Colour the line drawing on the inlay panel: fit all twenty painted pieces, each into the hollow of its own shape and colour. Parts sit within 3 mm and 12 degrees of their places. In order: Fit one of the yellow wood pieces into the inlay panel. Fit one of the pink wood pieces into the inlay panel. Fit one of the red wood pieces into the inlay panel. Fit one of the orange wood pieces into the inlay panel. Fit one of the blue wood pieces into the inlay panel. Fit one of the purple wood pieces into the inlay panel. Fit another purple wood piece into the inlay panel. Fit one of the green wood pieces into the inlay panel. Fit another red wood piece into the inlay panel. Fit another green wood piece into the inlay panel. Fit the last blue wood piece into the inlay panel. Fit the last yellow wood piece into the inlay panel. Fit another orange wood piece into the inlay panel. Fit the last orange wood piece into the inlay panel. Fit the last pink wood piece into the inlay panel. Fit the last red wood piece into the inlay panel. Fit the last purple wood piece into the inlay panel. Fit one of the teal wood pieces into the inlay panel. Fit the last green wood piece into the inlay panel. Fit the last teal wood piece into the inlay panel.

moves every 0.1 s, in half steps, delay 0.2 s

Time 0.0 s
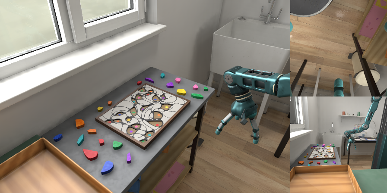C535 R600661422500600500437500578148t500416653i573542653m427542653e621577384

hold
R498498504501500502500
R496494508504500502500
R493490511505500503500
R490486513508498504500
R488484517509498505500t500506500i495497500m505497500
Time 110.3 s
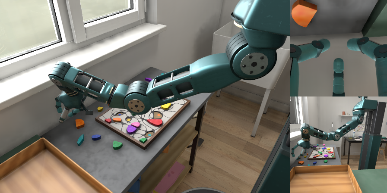C535 R418641424447584512421456458033t500475652i521512653m478513653e498601399

R490496485448572518500
R499500483446572512500
R511506481446572502500
R522508480445572495500
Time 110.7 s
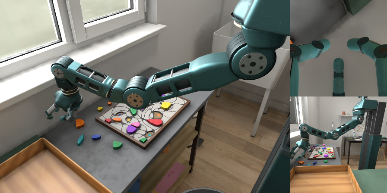C535 R413639422439578514425437520033t500475652i521512653m478513653e498599403

R534510478444570488500
R545512480445570482500
R558514480447570475500
R568512482451572470500
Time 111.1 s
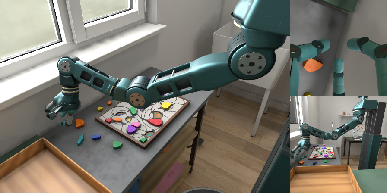C535 R418641418449585513450458576033t500475652i521512653m478513653e500602406

R581518487460572465500
R595526494467574462500
R599534496479570461500
R591536499489564463500
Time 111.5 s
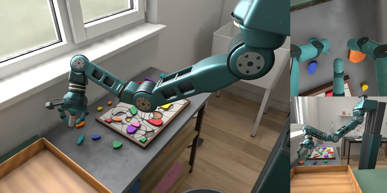C535 R432644414472596503494495600033t500475652i521512653m478513653e506609409

R563536499495552474500
R534536501498540484500
R513524500499524493500
R503510500500508497500
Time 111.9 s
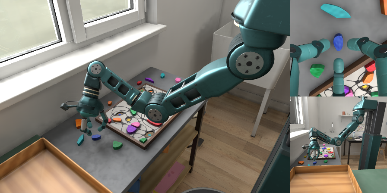C535 R451651413496600499539502592033t500475652i521512653m478513653e516620407

R500500500
hold
hold
hold
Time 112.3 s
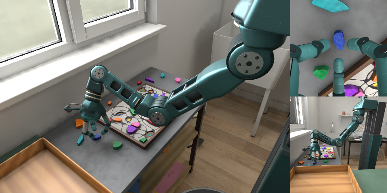C535 R453655413500600499548501588033t500475652i521512653m478513653e518622407

R498512501500498500500
R498524501500496500500
R500528500
R500522500t500502500i498499500m502499500
